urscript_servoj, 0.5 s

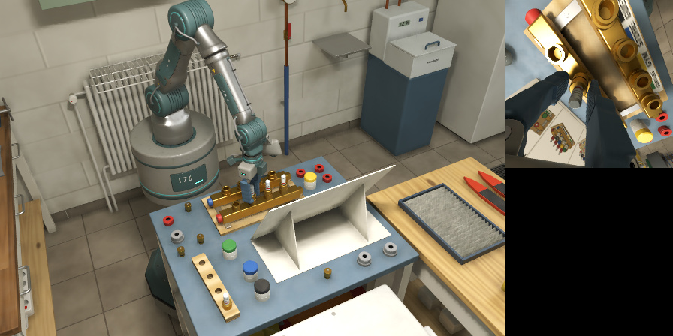R joints -18 27 120 0 33 -18, 464 142 952, 0 0 -100, -59 80 0, 34. Torso joints 226. Base. Camera 1512 -313 1973, -72 31 -63, 43 90 -5
servoj([-0.3181, 0.4712, 2.1022, -0.0067, 0.5680, -0.3118])
rq_move(159)
set_torso([0.226])
set_base([0.000, 0.000, 0.0000])

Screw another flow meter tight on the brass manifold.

servoj([-0.2864, 0.4515, 2.1373, -0.0036, 0.5498, -1.5115])
